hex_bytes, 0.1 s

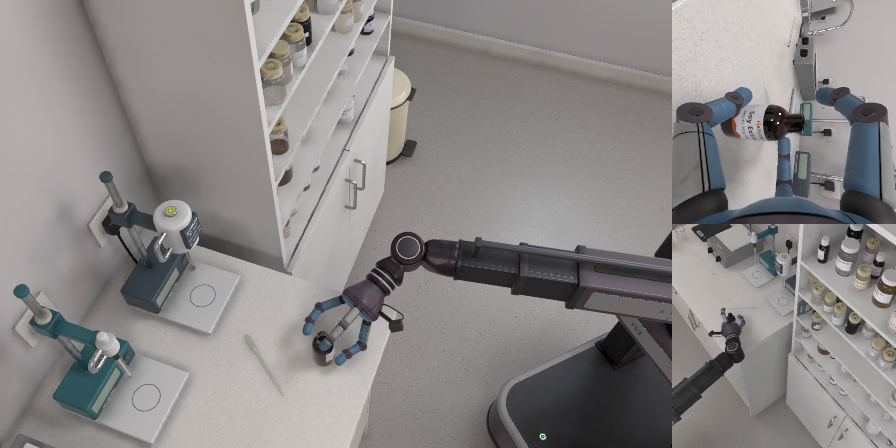R -34 1152 519, -67 26 -69, -60 -73 32, 80, tips 0 -48 147, 42 24 147, -42 24 146. Camera 2139, -1 82 57, 100 1 0

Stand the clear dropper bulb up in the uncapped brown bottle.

85E86D7DC7F080E7FF6E0800800800800800800800800800
